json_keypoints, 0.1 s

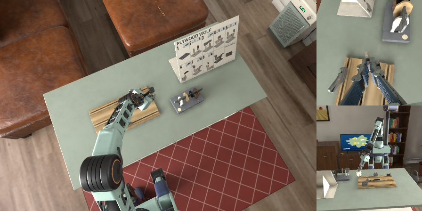R 579 -298 148, 19 -43 -88, -92 -40 0, 5. Base. Camera 270 -198 1153, 24 -11 -96, -43 -90 0
{"arm": {"points": [556.2, -246.0, 253.7, 590.6, -292.5, 147.7, 567.4, -302.6, 147.7]}, "base": [0.0, 0.0, 0.000]}

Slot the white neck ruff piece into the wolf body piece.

{"arm": {"points": [539.3, -271.4, 269.4, 576.6, -310.2, 161.7, 559.9, -321.2, 161.7]}, "base": [0.0, -0.1, 0.000]}
